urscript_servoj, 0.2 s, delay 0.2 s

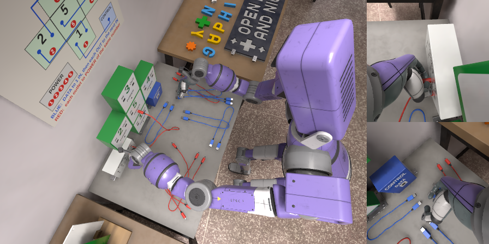R joints 38 17 7 100 25 -93 85, 520 -252 67, 24 70 -67, 29 -71 -63, 12, tips 17 28 106, 17 66 108, 7 44 74, -10 40 66. L joints 87 11 -73 41 52 -59 138, 693 79 32, 42 -59 -69, -3 -77 64, 0, tips 15 -35 106, 18 -56 108, 7 -45 63, -10 -43 56. Torso joints 441. Base. Camera 391 268 1094, 7 -35 -93, -98 -18 -1
servoj([0.6614, 0.3028, 0.1140, 1.7505, 0.4434, -1.6285, 1.4806]) # right
rq_move(224) # right
set_thumb([0.017, 0.028, 0.106]) # right
set_index([0.017, 0.066, 0.108]) # right
set_middle([0.007, 0.044, 0.074]) # right
set_ring([-0.010, 0.040, 0.066]) # right
servoj([1.5170, 0.1835, -1.2685, 0.7129, 0.9105, -1.0294, 2.4001]) # left
rq_move(254) # left
set_thumb([0.015, -0.035, 0.106]) # left
set_index([0.018, -0.056, 0.108]) # left
set_middle([0.007, -0.045, 0.063]) # left
set_ring([-0.010, -0.043, 0.056]) # left
set_torso([0.441])
set_base([0.000, 0.000, 0.0000])

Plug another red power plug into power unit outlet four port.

servoj([0.6658, 0.3025, 0.1123, 1.7402, 0.4431, -1.6251, 1.4786]) # right
rq_move(223) # right
set_thumb([0.017, 0.028, 0.107]) # right
set_middle([0.007, 0.044, 0.073]) # right
servoj([1.5059, 0.1915, -1.2619, 0.7038, 0.9097, -0.9583, 2.3380]) # left
rq_move(255) # left
set_thumb([0.021, -0.055, 0.094]) # left
set_index([0.023, -0.036, 0.094]) # left
set_ring([-0.010, -0.044, 0.055]) # left
set_base([0.000, 0.000, -0.0001])
